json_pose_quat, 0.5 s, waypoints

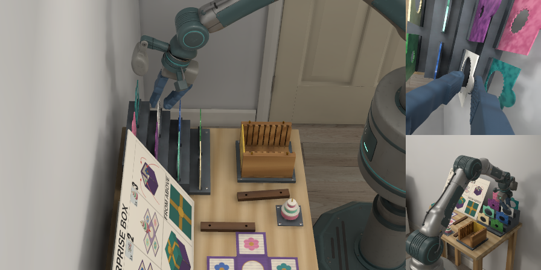R 758 119 966, 35 3 -93, 93 6 36, 18. Camera 576 1346 2122, 3 -69 -72, -100 -7 2
{"arm": {"position": [0.758, 0.119, 0.966], "rotation": [0.123, 0.673, 0.717, 0.133], "gripper": 0.018}}

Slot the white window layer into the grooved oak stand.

{"arm": {"position": [0.758, 0.120, 0.966], "gripper": 0.000}}
